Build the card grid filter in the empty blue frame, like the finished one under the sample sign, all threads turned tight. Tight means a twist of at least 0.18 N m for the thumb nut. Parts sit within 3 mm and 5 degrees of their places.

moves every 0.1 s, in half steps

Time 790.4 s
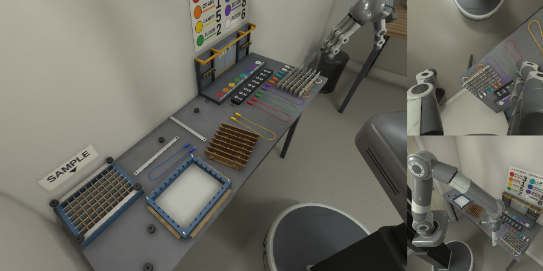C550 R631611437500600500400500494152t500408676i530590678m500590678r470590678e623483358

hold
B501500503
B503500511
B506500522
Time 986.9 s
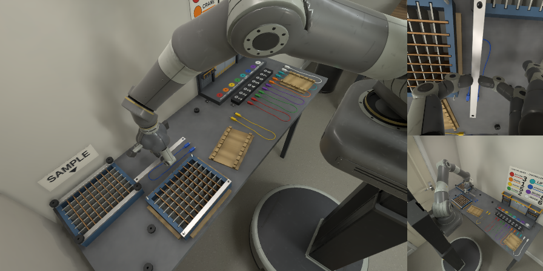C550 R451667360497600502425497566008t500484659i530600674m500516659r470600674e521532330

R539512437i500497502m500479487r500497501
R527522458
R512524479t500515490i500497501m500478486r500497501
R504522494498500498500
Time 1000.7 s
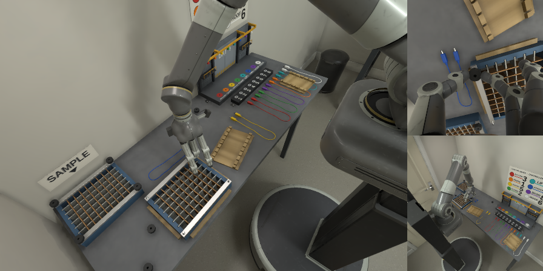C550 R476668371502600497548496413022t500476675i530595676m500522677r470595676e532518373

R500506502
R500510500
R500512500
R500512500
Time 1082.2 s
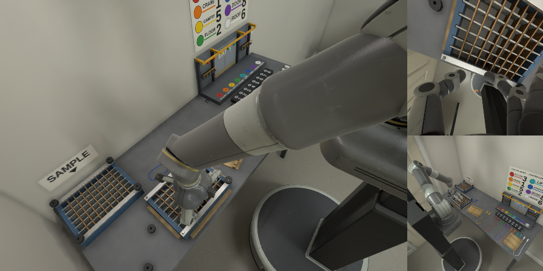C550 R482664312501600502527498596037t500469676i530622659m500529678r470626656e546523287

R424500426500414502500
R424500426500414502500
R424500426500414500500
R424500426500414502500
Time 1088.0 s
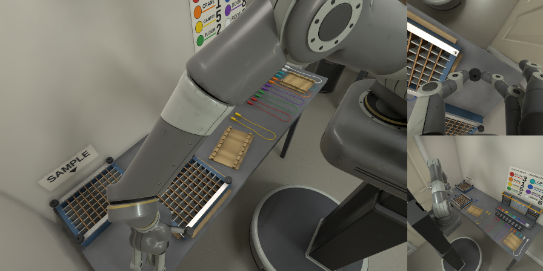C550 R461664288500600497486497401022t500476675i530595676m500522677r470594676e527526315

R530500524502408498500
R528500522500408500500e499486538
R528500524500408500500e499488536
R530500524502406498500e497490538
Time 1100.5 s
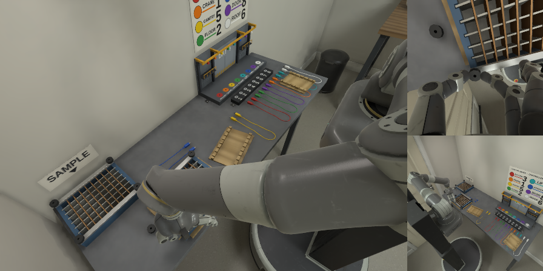C550 R473672298500600500589500546021t500477675i530595676m500521677r470594676e548544272

R500498500500518500500
hold
hold
R502498500500494500500t500511496m500485494
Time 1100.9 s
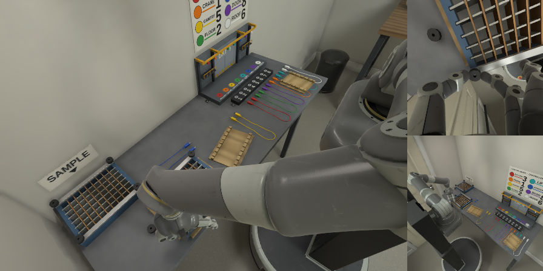C550 R473672298500600500590500543021t500477675i530595676m500521677r470594676e549545272

R502498500500488500500t500504499m500495498
R502498500500472500500t500499500m500501500
R502498500500450500500t500498500m500502500e497488508
R500500502500426500500t500497500m500502500
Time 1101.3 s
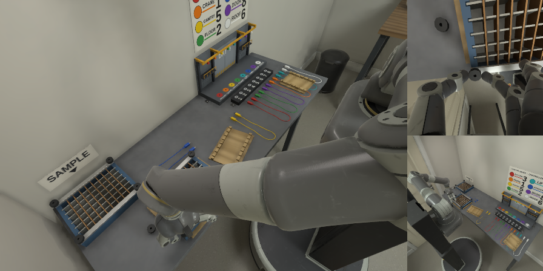C550 R473671298500600500573500568026t500474675i530595676m500523677r470594676e548543273

R500500502500406500500
R500500502500396500500t500498500i500502499m500502500r500502499
R500498502500396500500i500508496r500509496
R500498500500396500500i500511495r500511495
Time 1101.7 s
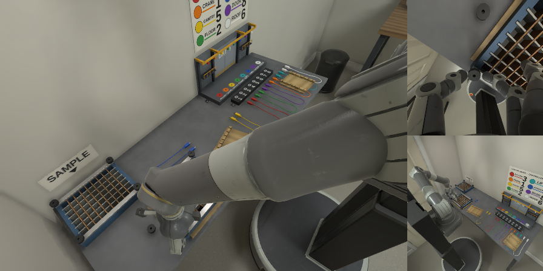C550 R473671298500600500502500600030t500472676i530599674m500525677r470599674e544536281

R498500500500396500500
R498500500500398500500i500511494m500501500r500510494e483476535
R500498500500398500500t500499500i500513491r500513491
R500498500500398500500
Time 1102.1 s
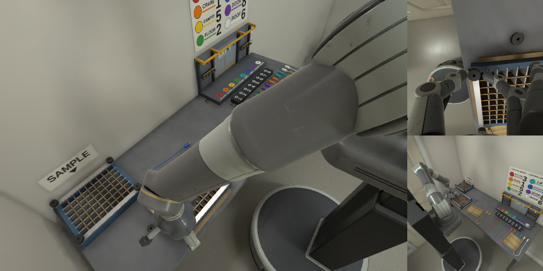C550 R473672298500600500428500570031t500471676i530614666m500526677r470613666e539530289

R500500502500396500500i500508494r500509494
R500500500500396500500i500506495r500507495
R500498498500396498500i500505496r500505496
R500498500500398498500i500504497m500501500r500504497e483490537
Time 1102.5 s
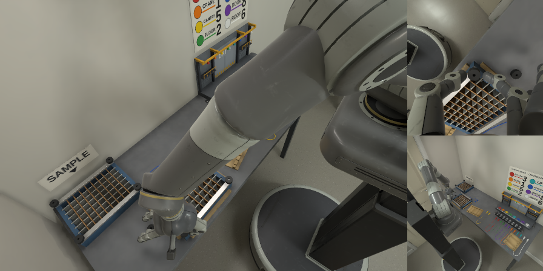C550 R473671298500600500400500495032t500471676i530621660m500526677r470621660e535526300

R500500500500398500500i500503497r500503497
R502500498500398500500i500502498r500502498
R502500500500398500500
R502500500500396500500r500503497
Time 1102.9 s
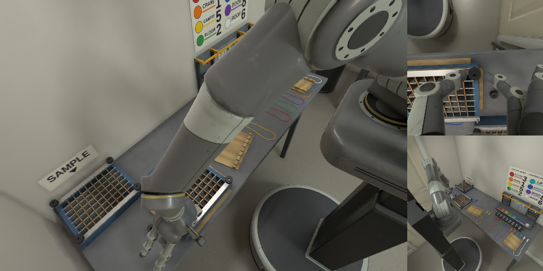C550 R473672297499600500435500424032t500471676i530620661m500527678r470620662e531523309

R500500500500396498500i500503497r500503497
R502500500500398498500r500503497e487500537
R502500502500398500500i500503497
R502498502500398500500i500503497r500506495
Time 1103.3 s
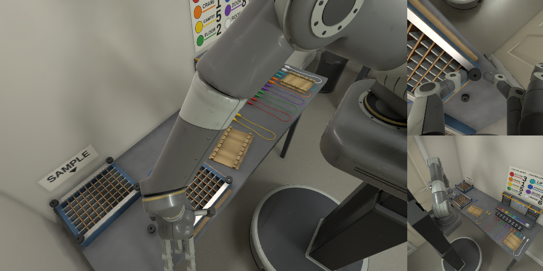C550 R473672297500600500511500401032t500471676i530619662m500527678r470618663e528523318

R500498502500398500500i500503497
R500500502500398500500i500503497r500507493
R502500500500398500500i500503497r500503497e489506535
R502500500500396500500r500502498
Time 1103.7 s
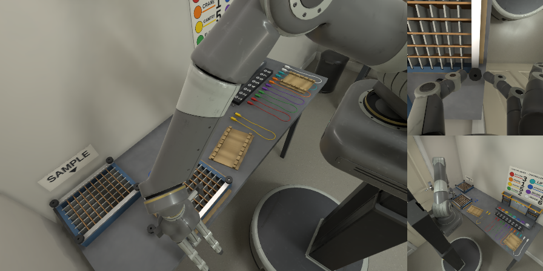C550 R473671297499600500580501440032t500471676i530616665m500527678r470622660e526524327

R502500502500404498500i500505496r500504496
R500500502500442498500i500506495
Rr500504496
Ri500505496r500503498
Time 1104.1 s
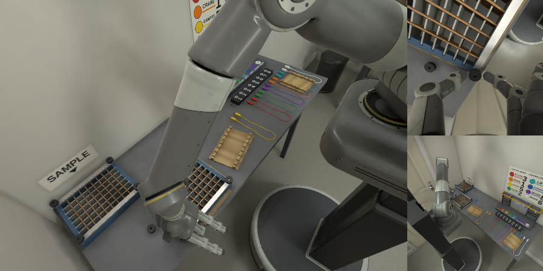C550 R473671298500600500596500472032t500471676i530619662m500527678r470622659e524525332

Ri500505496
Rt500504500i500506495m500497500
hold
Rt500505500m500496500
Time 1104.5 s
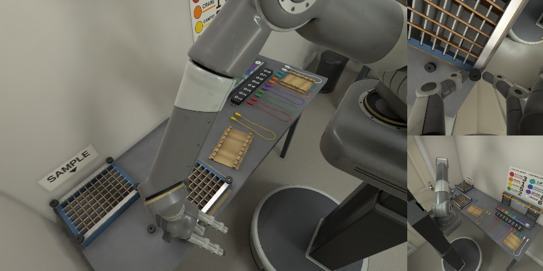C550 R473671298500600500596500472027t500474676i530624657m500525677r470624657e524525332

Rt500504500m500496500
hold
Rt500502499m500497499
Rt500508497i500497503m500489496r500495505
Rt500513495i500493506m500480492r500493506
R502500500500506500500t500514495i500492506m500479492r500493506
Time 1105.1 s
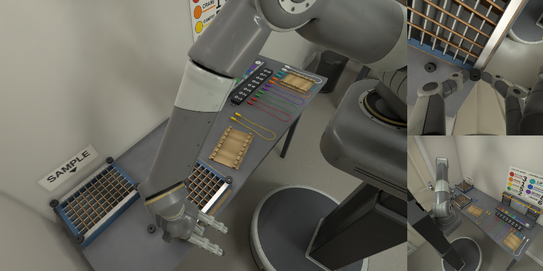C550 R473671298500600500596500471021t500477675i530622659m500521677r470621660e524525332

R502500500500542500500t500515495i500492506m500479492r500492506
R500500500500582500500i500492506r500492506e509492465
R500500500500600500500i500492505r500492506
R500500498500602500500i500492505r500492505
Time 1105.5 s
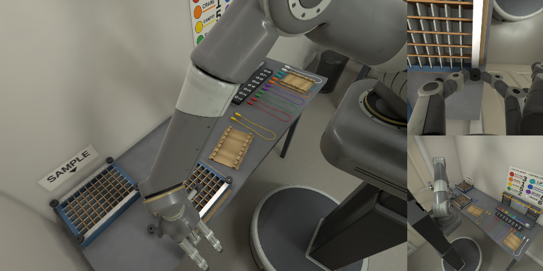C550 R473671298500600500568500427020t500477675i530612667m500521677r470612667e526524326

R498500498500600500500i500492505r500492505
R498500500500600502500i500492505r500493504
R498500500500600502500i500492505r500492504
R498500500500600500500i500492504e515502457
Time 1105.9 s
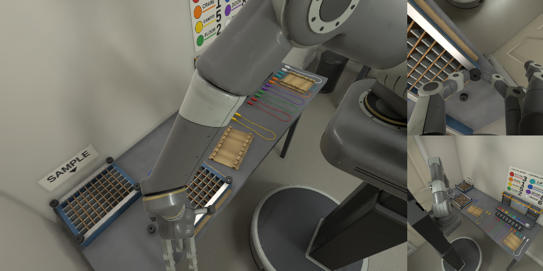C550 R473671297500600500495500400020t500477675i530602673m500521677r470603673e528523318

R498500500500600500500r500494503
R498500500500600500500i500496502r500494502
R498500502500600500500i500497501r500495502
R498500502500600500500
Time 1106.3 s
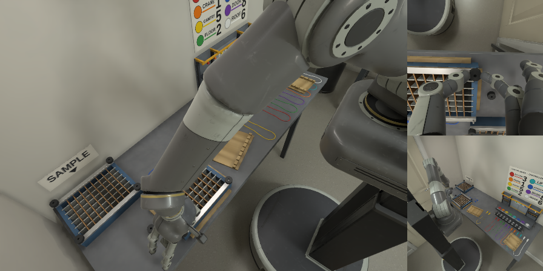C550 R473671297500600500425500433020t500477675i530596676m500521677r470595676e532524309

R500500502500600500500
R502500502500600500500e517510455
R502500502500602500500
R500500502500600500500
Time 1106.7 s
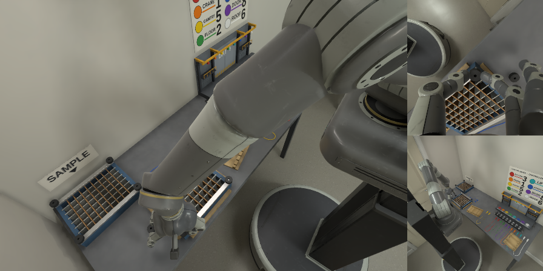C550 R473671298500600500400500507020t500478675i530595676m500521677r470594676e535526299

R502500502500600500500
R502500502500600500500
R502500502500600500500e521522454
R502500502500600500500
